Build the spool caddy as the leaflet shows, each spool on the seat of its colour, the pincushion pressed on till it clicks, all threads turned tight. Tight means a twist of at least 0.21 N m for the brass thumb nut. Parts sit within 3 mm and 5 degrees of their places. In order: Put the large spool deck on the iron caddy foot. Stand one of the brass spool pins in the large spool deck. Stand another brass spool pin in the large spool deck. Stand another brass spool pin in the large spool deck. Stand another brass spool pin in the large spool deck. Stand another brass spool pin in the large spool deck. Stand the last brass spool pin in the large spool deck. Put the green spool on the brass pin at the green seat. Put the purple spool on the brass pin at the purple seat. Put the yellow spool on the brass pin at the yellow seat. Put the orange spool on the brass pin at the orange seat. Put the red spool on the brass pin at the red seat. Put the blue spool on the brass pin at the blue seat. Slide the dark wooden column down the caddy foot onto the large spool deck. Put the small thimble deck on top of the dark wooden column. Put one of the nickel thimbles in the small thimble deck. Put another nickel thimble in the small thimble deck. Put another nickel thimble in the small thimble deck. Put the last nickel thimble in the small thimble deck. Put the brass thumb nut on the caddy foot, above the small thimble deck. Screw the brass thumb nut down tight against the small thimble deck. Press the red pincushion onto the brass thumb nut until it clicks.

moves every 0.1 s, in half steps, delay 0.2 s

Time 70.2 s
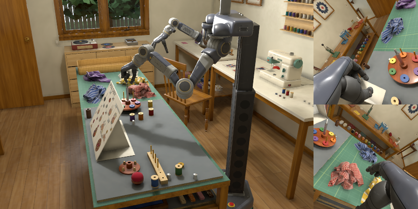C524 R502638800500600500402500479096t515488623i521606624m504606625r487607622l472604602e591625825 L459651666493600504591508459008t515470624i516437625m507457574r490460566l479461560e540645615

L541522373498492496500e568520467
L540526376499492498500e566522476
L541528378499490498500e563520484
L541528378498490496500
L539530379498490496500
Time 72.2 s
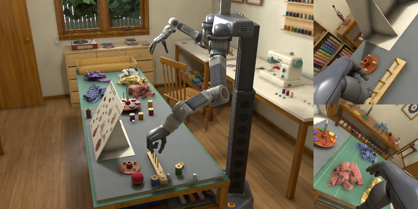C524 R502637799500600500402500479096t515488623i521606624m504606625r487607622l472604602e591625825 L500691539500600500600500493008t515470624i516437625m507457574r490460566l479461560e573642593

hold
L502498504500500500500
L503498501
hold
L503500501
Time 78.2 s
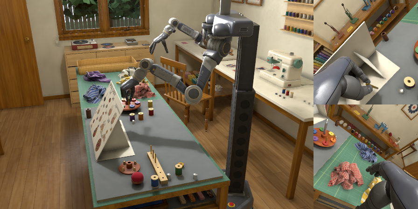C524 R502638800500600500402500479096t515488623i521606624m504606625r487607622l472604602e591625825 L455670654501600501600499505000t515464625i516448626m507457569r490460562l478460556e544650619

L457520614e438474561
L460518606501496502500e443472563
L468514585
L480508553
L489506534
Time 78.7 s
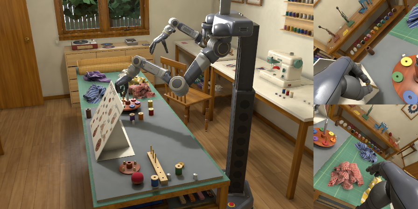C524 R502638800500600500402500479096t515488623i521606624m504606625r487607622l472604602e591625825 L443676684500600501600500508000t515464625i516448626m507457569r490460562l478460556e528643635

L491504528
L492504521
hold
hold
L503498497500498500500
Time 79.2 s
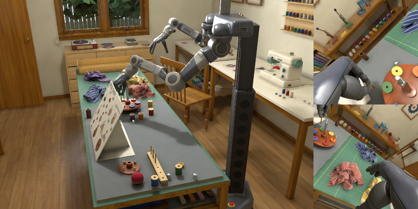C524 R502638800500600500402500479096t515488623i521606624m504606625r487607622l472604602e591625825 L441677691500600501600500508000t515464625i516448626m507457569r490460562l478460556e525641640

hold
hold
L488504532501500502500
L473512567499500503500
L470516579497500503500
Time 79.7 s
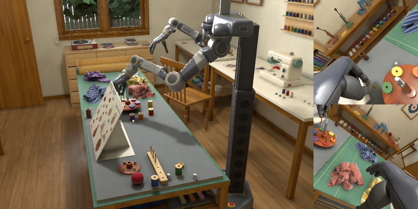C524 R502637799500600500402500479096t515488623i521606624m504606625r487607622l472604602e591625825 L439678696500600501600500509000t515464625i516448626m507457569r490460562l478460556e524640643

L472516574498500505500
L483518550
L495518522
L500510504
hold
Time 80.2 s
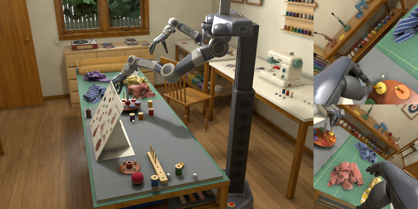C524 R502638800500600500402500479096t515488623i521606624m504606625r487607622l472604602e591625825 L433683710498600499600502509000t515464625i516448626m507457569r490460562l478460556e519634658

hold
hold
L502502499
L502506499
L502510499
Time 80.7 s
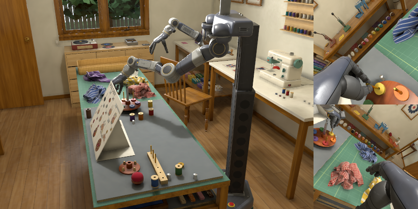C524 R502638800500600500402500479096t515488623i521606624m504606625r487607622l472604602e591625825 L433684710497600500600503509000t515464625i516448626m507457569r490460562l478460556e519634658

L503512497
L503512497
L504510498
L504506498
hold
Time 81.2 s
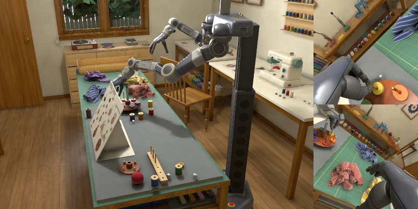C524 R502638800500600500402500479096t515488623i521606624m504606625r487607622l472604602e591625825 L433687710497600500600503509000t515464625i516448626m507457569r490460562l478460556e520635659

hold
hold
hold
L503498497
L502498495
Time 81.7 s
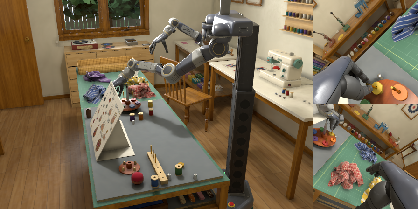C524 R502638800500600500402500479096t515488623i521606624m504606625r487607622l472604602e591625825 L433687710497600500600503509000t515464625i516448626m507457569r490460562l478460556e520635659

hold
hold
hold
Lt500497499i500502499
L504498498500498500500t500499500i500499500
Lt500502500i500498500
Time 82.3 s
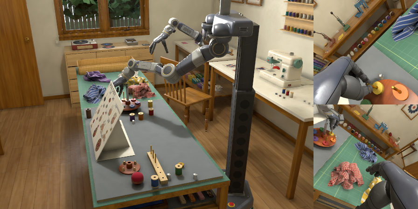C524 R502638800500600500402500479096t515488623i521606624m504606625r487607622l472604602e591625825 L433687710497600500600503509000t515465625i516448626m507457569r490460562l478460556e520635659

L502498499500502500500t500502500i499496501
L501498497t500503500i499494501
L502492495t500506499i498486500m500500501r500500501l500500501
L506474489i498485500m500500503r500500502l500500502e495494485
L513460476t501501499i499491499m500500504e497498469
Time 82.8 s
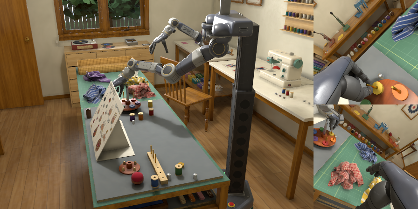C524 R502638800500600500402500479096t515488623i521606624m504606625r487607622l472604602e591625825 L433687710498600499600502509004t514469625i516444627m507457570r490460562l478460556e520635659

L526470437500504500500i500498499m500500502r500500502e513522437
L541488402500506500500m500500502r500500502l501500501e534544410
L548498384502506499500r500500502
L548504379501508497500t500499500
L549506381499508498500r500500501l500501501
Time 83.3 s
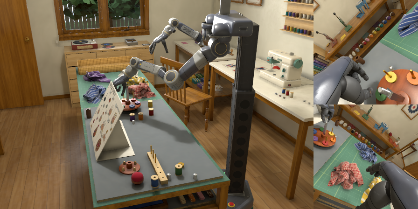C524 R502638800500600500402500479096t515488623i521606624m504606625r487607622l472604602e591625825 L440681691497600500600503506009t515470624i515437625m507457574r490460565l479460558e526643639

L550506383499506498500e570536431
L548506384499506498500e570530437
L547506382499508498500e573528449
L549506381499508498500e574524460
L549506381499506498500e572520465
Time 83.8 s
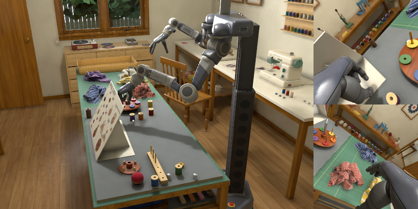C524 R502638800500600500402500479096t515488623i521606624m504606625r487607622l472604602e591625825 L454682656498600500600502498008t515470624i515437625m507457574r490460566l478461559e547654621

L548508384499506498500e566516472
L548508384501506497500e562512476
L548508384501508497500e556506479
L548508384499508498500e551502481
L548508384500506500500e544498480
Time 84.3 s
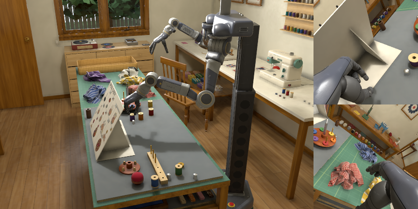C524 R502638800500600500402500479096t515488623i521606624m504606625r487607622l472604602e591625825 L466684627499600500600501492008t515470624i515437625m507457574r490460566l478461559e566658614

L548508384500506500500
L547506382499508498500
L546506384499508498500
L546508384499506498500
L548508384500506500500
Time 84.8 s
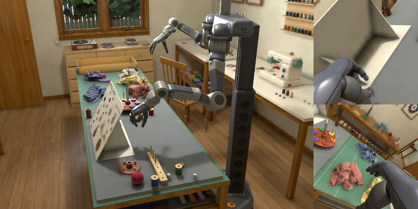C524 R502637799500600500402500479096t515488623i521606624m504606625r487607622l472604602e591625825 L479687595499600500599501485008t515470624i515437625m507457574r490460566l478461559e576657608

L548508384500506500500e511470462
L549510385499506498500e505464458
L549510385497508499500e497460460
L546508389498508501500e491458460
L539508407
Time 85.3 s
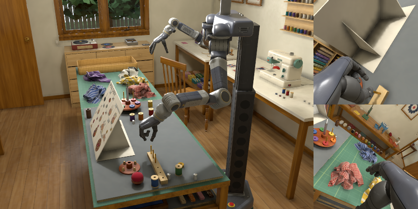C524 R502637799500600500402500479096t515488623i521606624m504606625r487607622l472604602e591625825 L493690559500600500598500478008t515470624i515437625m507457574r490460566l478461559e578648598

L528506432500504500500
L517502464
hold
hold
hold
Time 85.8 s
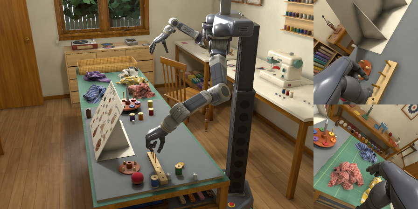C524 R502637799500600500402500479096t515488623i521606624m504606625r487607622l472604602e591625825 L497691547500600501597501476008t515470624i515437625m507457574r490460566l478461559e575641592

L503500501
hold
L503506501
L501518502
L502528504
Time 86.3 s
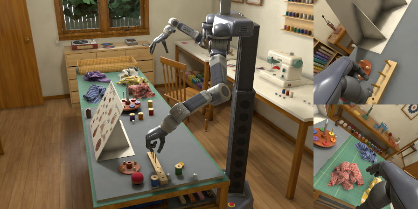C524 R502637799500600500402500479096t515488623i521606624m504606625r487607622l472604602e591625825 L498692547500600500597500476008t515470624i515437625m507457574r490460566l478461559e575641592

L502530504
L501522502
L501510502
hold
hold
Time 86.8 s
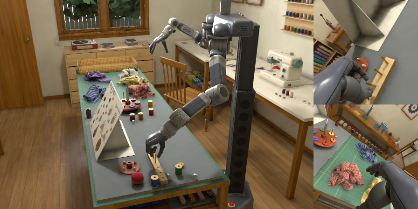C524 R502637799500600500402500479096t515488623i521606624m504606625r487607622l472604602e591625825 L497698547500600500597500476008t515470624i515437625m507457574r490460566l478461559e573643594

hold
hold
L503498503
L502498504
hold
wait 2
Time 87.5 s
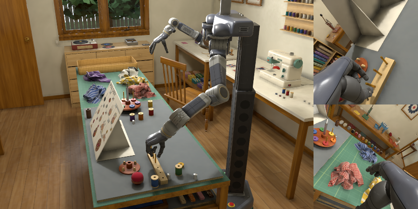C524 R502637799500600500402500479096t515488623i521606624m504606625r487607622l472604602e591625825 L497698548500600500597500476008t515470624i515437625m507457574r490460566l478461559e574643594

Lt500496500i501504500
hold
Lt499496500i500504500
Lt500496500i500504500
Lt500496500i500504500
Lt500496500i500505500
Lt500496500i501505500
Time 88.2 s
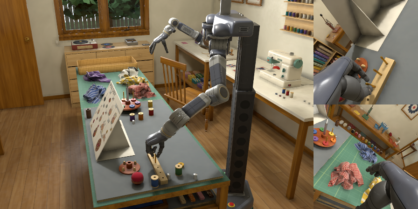C524 R502637799500600500402500479096t515488623i521606624m504606625r487607622l472604602e591625825 L497698548500600500597500476000t515464624i516442625m507457574r490460566l478461559e574643594

Lt500499500i500503500
Lt500497499i500503499m500500499r500500499l501500499
L503500501i500503498m500500497r500500498l501499498
L503488501t501494498i501505498r500500497
L503464501m500500497l500499498
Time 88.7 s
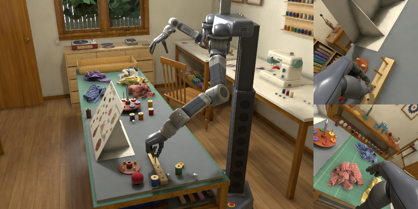C524 R502637799500600500402500479096t515488623i521606624m504606625r487607622l472604602e591625825 L497698548500600500597500476000t515463625i516445626m507457574r490460565l479461559e574643594

L509442516
L522432543r500499498l500500499e546516510
L525432574
L512440598
L494450613
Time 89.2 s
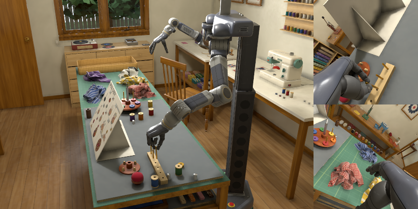C524 R502637799500600500402500479096t515488623i521606624m504606625r487607622l472604602e591625825 L500686554499600500597500476000t515462624i516445626m507457570r490459562l479460556e582646596

L483460618e510528531
L478468620e501522526
L475470619
L470472617502500499500
L467476616
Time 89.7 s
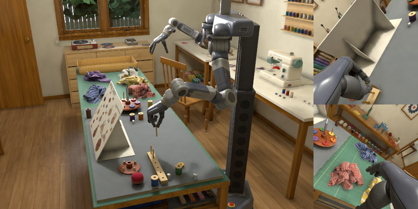C524 R502638799500600500402500479096t515488623i521606624m504606625r487607622l472604602e591625825 L496673588500600500597500476000t515462624i516445626m507457570r490459562l479460556e585655605

L465480617
L464482618e465502505
L461486617502500499500
L459488613
L457488614
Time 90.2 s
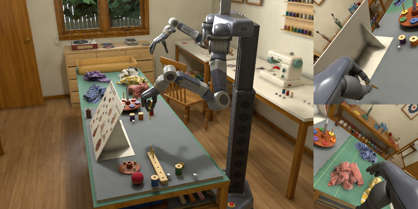C524 R502638800500600500402500479096t515488623i521606624m504606625r487607622l472604602e591625825 L487668617500600500597500476000t515462624i516445626m507457570r490459562l479460556e576657608

L457490614
L455494613e427482509
L452496612e423478513
L451500610503500501500e419476524
L450502611
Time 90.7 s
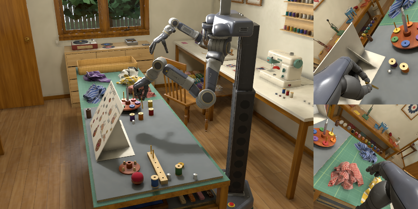C524 R502637800500600500402500479096t515488623i521606624m504606625r487607622l472604602e591625825 L474666649501600500597499476000t515462624i516445626m507457570r490459562l479460556e556653611

L447506606
L445510600
L452512583
L464512560
L474510538
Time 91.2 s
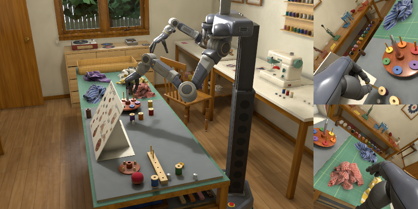C524 R502638800500600500402500479096t515488623i521606624m504606625r487607622l472604602e591625825 L459668679501600501597499476000t515462624i516445626m507457570r490459562l479460556e536646623

L481508526
L488506517e485488511
L494502507
hold
hold
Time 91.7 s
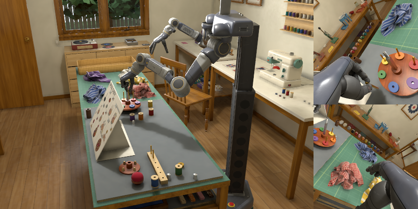C524 R502637800500600500402500479096t515488623i521606624m504606625r487607622l472604602e591625825 L453670688501600501597499476000t515462624i516445626m507457570r490459562l479460556e531643627

hold
hold
L503500497
L504500494
hold
hold
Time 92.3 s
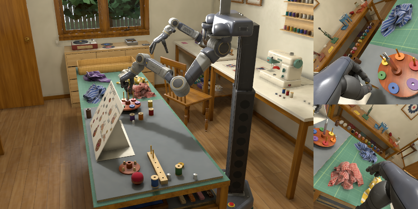C524 R502638800500600500402500479096t515488623i521606624m504606625r487607622l472604602e591625825 L453670688501600502597500476000t515462624i516445626m507457570r490459562l479460556e531643627

hold
L480518514500500504500
L459538530500500509500
L451544533500500509500
L455542532502500508500
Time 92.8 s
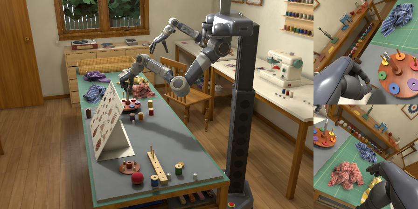C524 R502637800500600500402500479096t515488623i521606624m504606625r487607622l472604602e591625825 L450673690499600501597501476000t515462624i516445626m507457570r490459562l479460556e530643630

L472534520501500506500
L490524507
L499514498
L501504497
hold
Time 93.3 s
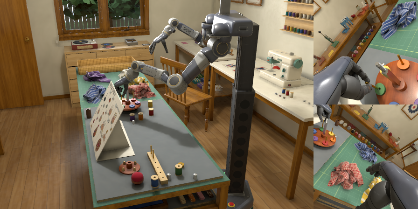C524 R502638800500600500402500479096t515488623i521606624m504606625r487607622l472604602e591625825 L442683696495600501597506476000t515462624i516445626m507457570r490459562l479460556e528643636

hold
hold
hold
L502500499
L502502499
L502508499
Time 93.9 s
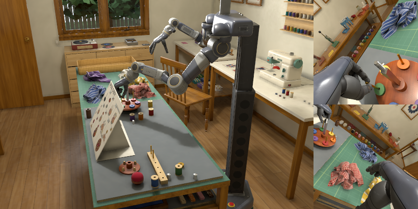C524 R502638800500600500402500479096t515488623i521606624m504606625r487607622l472604602e591625825 L441683696494600501597506476000t515462624i516445626m507457570r490459562l479460556e528643636

L502514499
L502514499
L503510497
L503504497
hold
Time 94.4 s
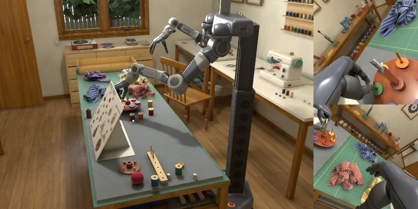C524 R502638800500600500402500479096t515488623i521606624m504606625r487607622l472604602e591625825 L441687697494600501597506476000t515462624i516445626m507457570r490459562l479460556e528644636

hold
L501498497501498502500t500498500i500503500
Lt500499500i500501500
Lt500502500i500499500
Lt500503499i500497499
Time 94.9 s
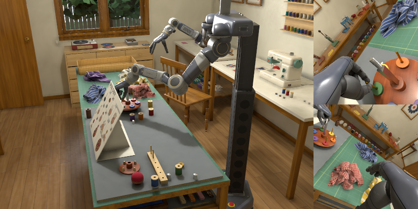C524 R502638800500600500402500479096t515488623i521606624m504606625r487607622l472604602e591625825 L441687696494600502597507477000t515462625i516444626m507457570r490459562l479460556e529645636

L504498498500502500500t500504499i500496499
L504494498t500506500i499493500m500500501r500500501l500500501
L504478498i499494500m500500502r500500502l500500502
L502466495r500501503l500501502e488486492
L507470481m499500502r500501503l500501502
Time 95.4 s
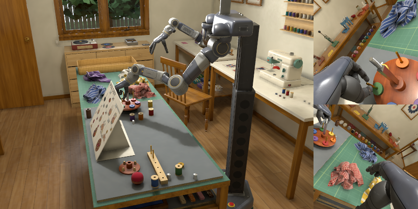C524 R502638800500600500402500479096t515488623i521606624m504606625r487607622l472604602e591625825 L441685697494600502597507476006t515468624i516438625m507457571r490459563l478460557e528644636

L516482467m499500502r500500502
L521492451499500498500l501500501
L525498440r500500501
L532500417m500500501
L542504395499500498500e560526444
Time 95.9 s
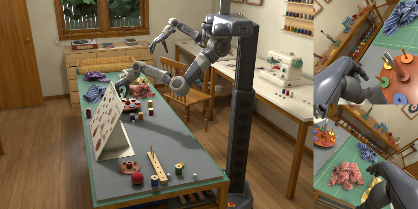C524 R502638800500600500402500479096t515488623i521606624m504606625r487607622l472604602e591625825 L445680687494600501597506476008t515470624i515437625m506457574r490459566l479461559e532646629

L547504382e568524442
L547506377501500497500e573524449
L549508376e576520459
L549508376498500496500
L549508376
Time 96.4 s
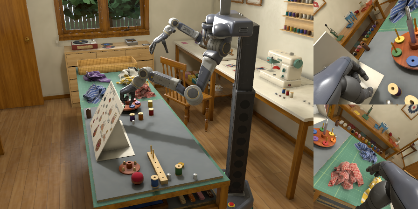C524 R502637800500600500402500479096t515488623i521606624m504606625r487607622l472604602e591625825 L457682655495600502597505476008t515470624i515437625m506457574r490460566l479461559e553653614

L547510377
L547510377501500497500e557504476
L549510376e550498475
L549510376498500496500
L548510379
